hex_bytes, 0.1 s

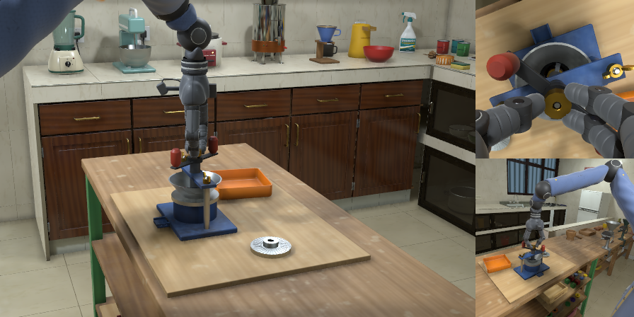R -93 417 1385, 0 100 1, 2 -1 100, 17, tips 0 -21 175, 15 19 177, -15 19 176. Base. Camera 616, 1 30 95, 100 -2 0

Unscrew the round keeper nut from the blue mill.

7F88028007FD7FD596FB9800800800800800800800800800800800800
